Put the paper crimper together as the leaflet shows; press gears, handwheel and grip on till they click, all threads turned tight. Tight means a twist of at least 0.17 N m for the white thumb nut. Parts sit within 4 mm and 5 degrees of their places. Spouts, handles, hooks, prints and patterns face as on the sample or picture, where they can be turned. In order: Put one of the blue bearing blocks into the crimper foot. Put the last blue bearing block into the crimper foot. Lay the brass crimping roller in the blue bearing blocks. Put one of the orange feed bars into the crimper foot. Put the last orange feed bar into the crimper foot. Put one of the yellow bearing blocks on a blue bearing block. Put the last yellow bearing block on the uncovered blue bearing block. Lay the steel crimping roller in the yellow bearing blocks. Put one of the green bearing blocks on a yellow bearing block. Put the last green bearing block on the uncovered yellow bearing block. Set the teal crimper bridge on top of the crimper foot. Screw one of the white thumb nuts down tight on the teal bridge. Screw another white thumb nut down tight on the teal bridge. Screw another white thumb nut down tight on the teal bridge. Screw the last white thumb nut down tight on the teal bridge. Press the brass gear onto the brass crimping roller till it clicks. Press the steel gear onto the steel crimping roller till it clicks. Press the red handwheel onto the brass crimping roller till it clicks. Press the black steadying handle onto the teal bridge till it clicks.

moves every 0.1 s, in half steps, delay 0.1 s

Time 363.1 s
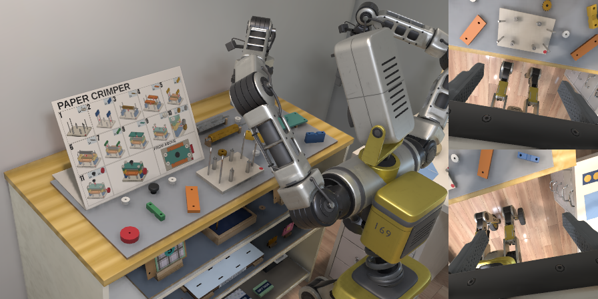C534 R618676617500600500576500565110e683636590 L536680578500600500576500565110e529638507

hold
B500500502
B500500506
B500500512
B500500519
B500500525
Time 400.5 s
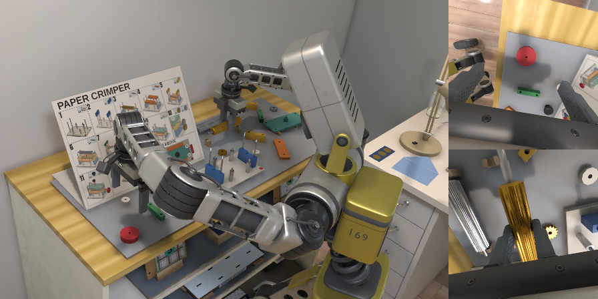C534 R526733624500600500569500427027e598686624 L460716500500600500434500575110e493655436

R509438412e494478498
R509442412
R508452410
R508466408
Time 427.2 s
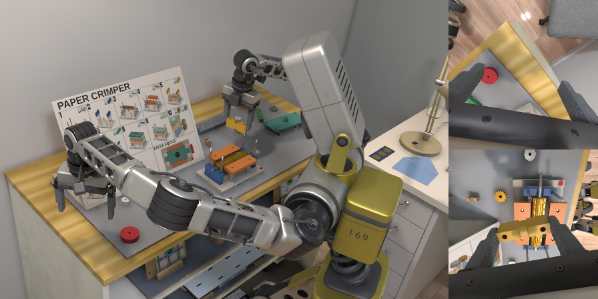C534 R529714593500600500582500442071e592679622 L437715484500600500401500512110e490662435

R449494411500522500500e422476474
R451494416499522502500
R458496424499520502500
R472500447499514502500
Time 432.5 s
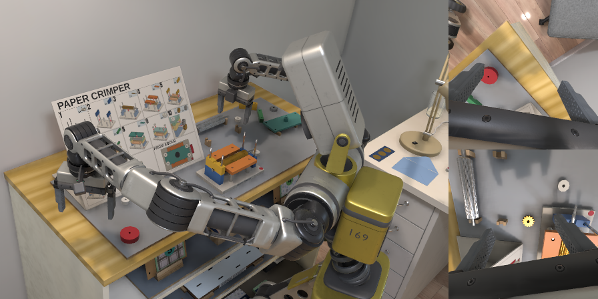C534 R532721627501599513589505454088e602682624 L437715484500600500401500512110e490662435

R528524603510482498500
R528524603508482497500
R527524605508482497500
R527524605509482495500
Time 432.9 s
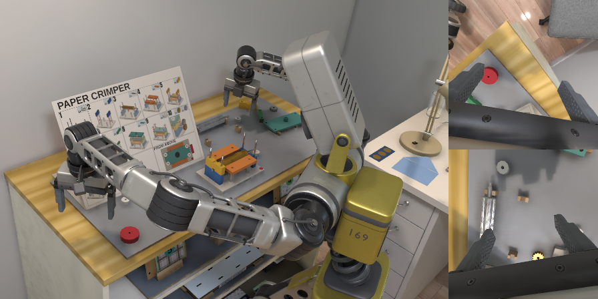C534 R538726650501598519594505466088e607684625 L437715484500600500401500512110e490662435

R528524603509482495500
R526522604508482497500
R526522604509482495500
R526522604509482495500
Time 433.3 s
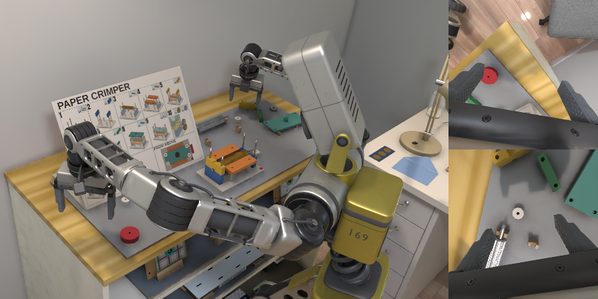C534 R543731670502597524597504478088e606686625 L437715484500600500401500512110e490662435

R524524601509484495500
R523526590509486495500
R518526575508488497500
R508522547505492498500
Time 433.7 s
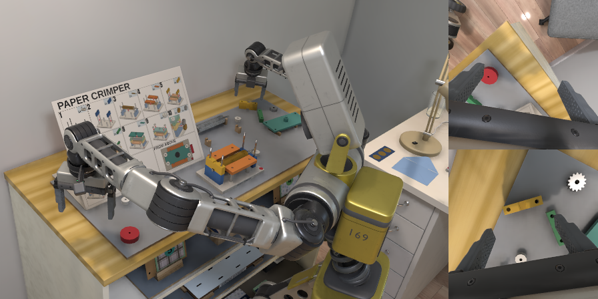C534 R550737693503595530599500490088e598688624 L437715484500600500401500512110e490662435

R502518520
R498510506502498501500
hold
hold
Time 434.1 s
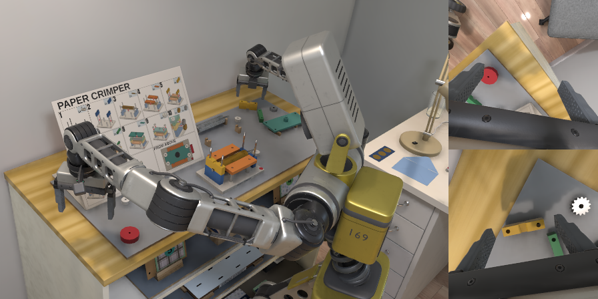C534 R550740695502595531600500492088e596689624 L437715484500600500401500512110e490662435

hold
hold
R499512497
R497526497
R497534497498498499500
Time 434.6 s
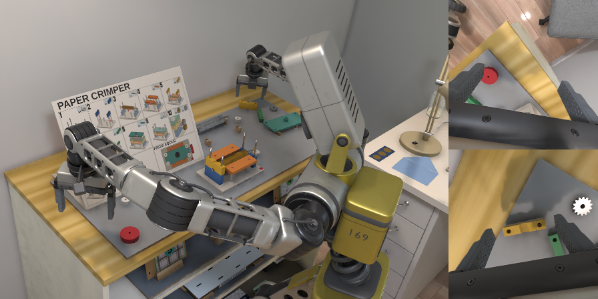C534 R550741695502595531600500492088e597690624 L437715484500600500401500512110e490662435

R497532497
R498526499
R500520500
R500510500
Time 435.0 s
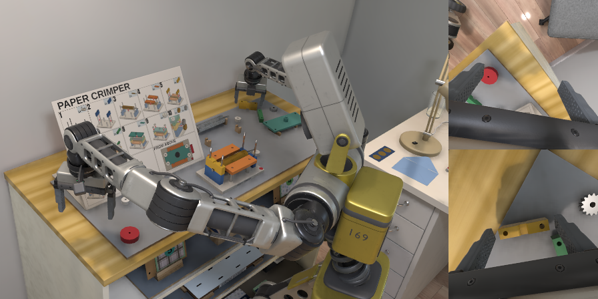C534 R550748695502595530600500493088e596692624 L437715484500600500401500512110e490662435

R500504500
hold
R500500500500500500460
R500500500500500500460
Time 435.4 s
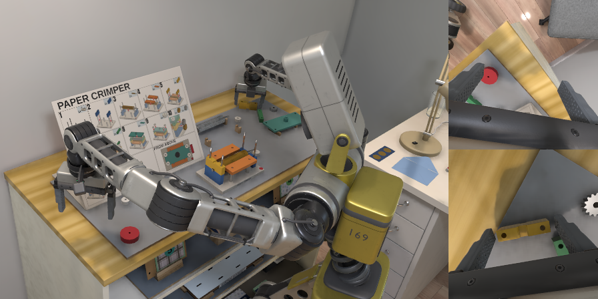C534 R550749695502595530600500493076e596692624 L437715484500600500401500512110e490662435

R500500500500500500460
R500500500500500500490
R500500500500500500490
R500500500500500500490
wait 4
R501488498
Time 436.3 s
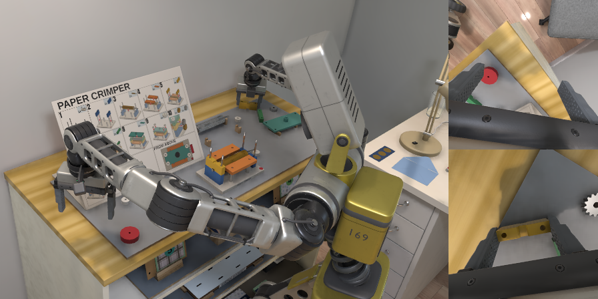C534 R550749695502595530600500493071e596692624 L437715484500600500401500512110e490662435

R500476496500502500500
R498462480500506500500e522478505 L500500500
R496454457499508502500e537474505
R496456431497514501500
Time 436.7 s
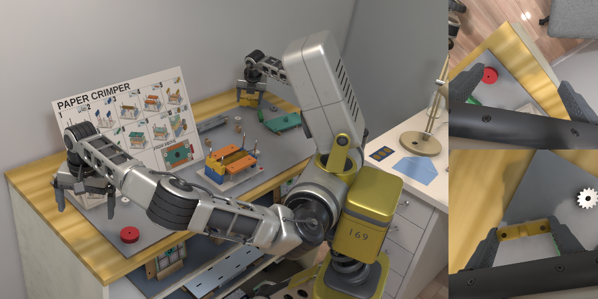C534 R549740688503595530599501488071e601688624 L437716484500600500401500512110e490662435

R497464410497520501500
R494466400498522499500
R494468396498522499500
R494468396497524501500
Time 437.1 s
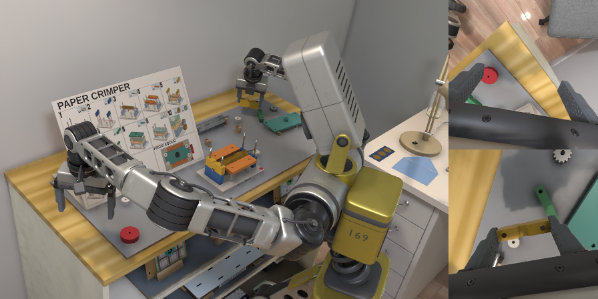C534 R548734669507595529597500474071e610686625 L437715484500600500401500512110e490662435

R494468396496524500500
R494468396496524498500
R495468394498524499500
R494468396500522500500
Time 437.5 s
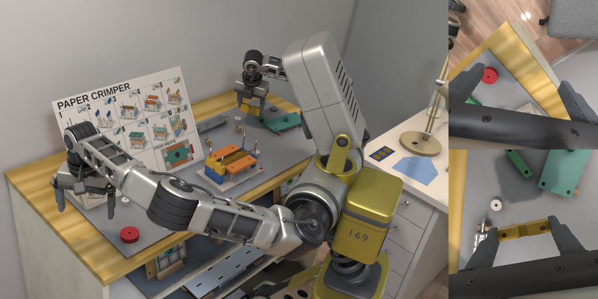C534 R547727646512596526590500457071e612685624 L437715484500600500401500512110e490662435

R492468395498522499500e478484500
R492468395498524499500e472480499
R493468393498524499500e471466496
R493468393500522500500e468452493
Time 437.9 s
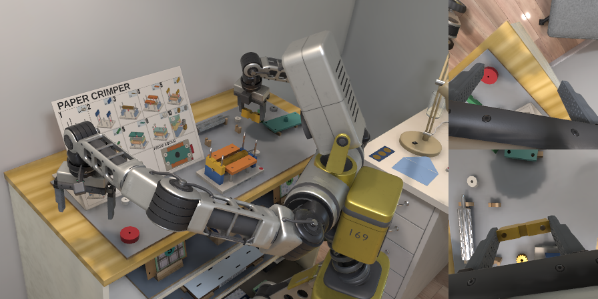C534 R546719621517596524581500441071e607680624 L437716484500600500401500512110e490662435

R492468395501522498500e463442489
R494472400499522497500e459438483
R494476411498520499500e464436478
R494484437500514500500e475452483
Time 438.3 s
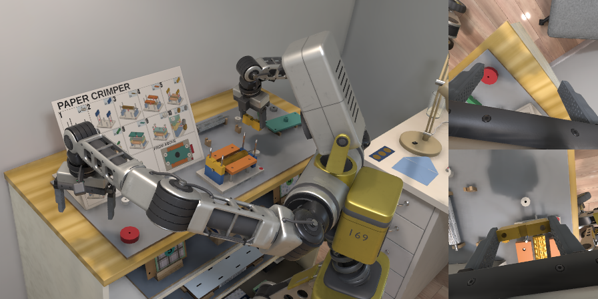C534 R545713601521595522571501429071e599667621 L437715484500600500401500512110e490662435

R496494464500508500500e483472489
R498500484498504499500
hold
hold
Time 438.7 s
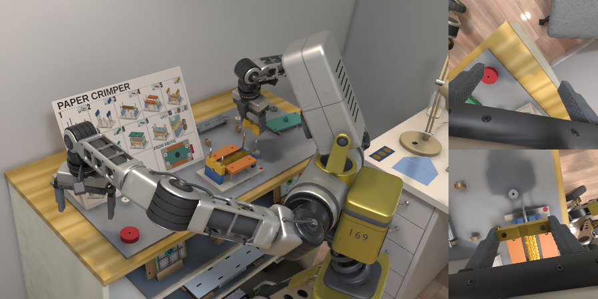C534 R545713598522595521569500428071e597664619 L437715484500600500401500512110e490662435

hold
R500510500
R498520499e499496497
R498524499501500498500e497492497
R499524497e496496498
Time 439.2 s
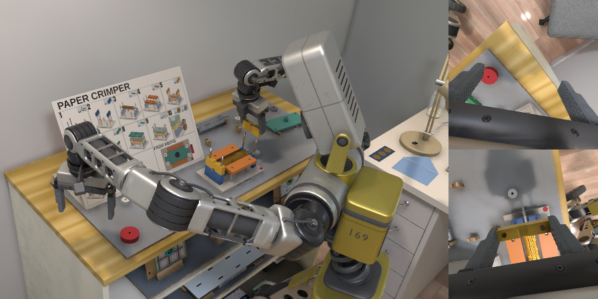C534 R544716598522595521569500428071e596663619 L437716484500600500401500512110e490662435

R500524500e497502501
R500524500
R500522500
R500516500
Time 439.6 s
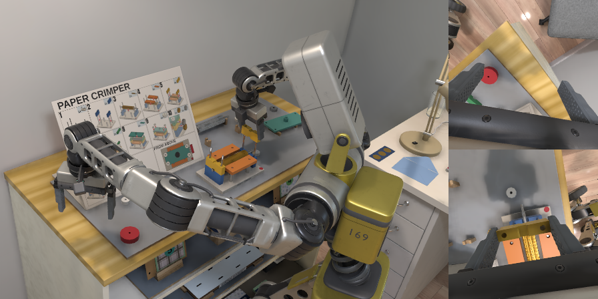C534 R544721598523595521569500428071e596664619 L437715484500600500401500512110e490662435

R500508500
hold
hold
hold
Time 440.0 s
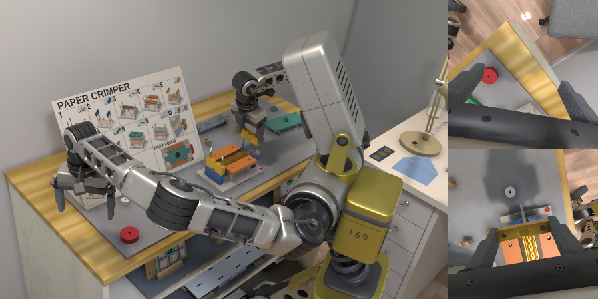C534 R544723598523595521569500428071e596665619 L437715484500600500401500512110e490662435

R500518500
R500538500
R500550500
R500552500
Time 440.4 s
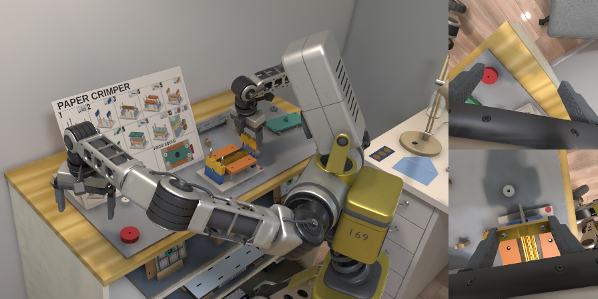C534 R544730598523595521569500428071e595667620 L437715484500600500401500512110e490662435

R500538500
R500520500
R500508500
hold
